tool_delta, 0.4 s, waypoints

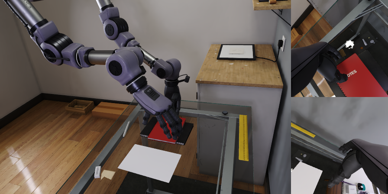R 7 413 580, 0 100 0, 85 0 -52, 96, tips 15 -12 123, 26 105 124, 5 106 125, -16 106 122, -40 102 103. L 72 600 937, -27 74 -62, -30 -68 -68, 57, tips 15 -10 124, 24 -81 126, 5 -82 125, -14 -85 120, -35 -82 110. Base. Camera 603, -5 47 88, 99 10 0

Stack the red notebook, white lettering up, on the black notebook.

R500500500 L501495470501500500503t500500500i501497500m500498500r500500501l500498500 B500500500
